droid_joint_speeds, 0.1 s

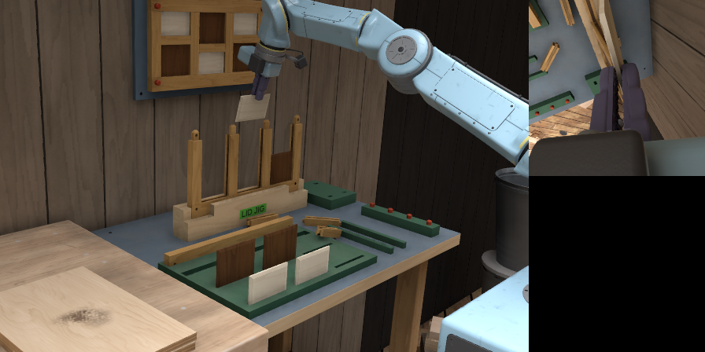R joints 7 62 33 25 -59 94 -112, 810 -9 299, 32 0 -95, 95 0 32, 5. Torso joints 588. Base. Camera -202 987 511, 67 -68 -28, -70 -71 5

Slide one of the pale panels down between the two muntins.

[0.02, -0.03, 0.01, 0.07, 0.01, -0.04, 0.04, 1.00, -0.001, 0.000, 0.000, 0.00]
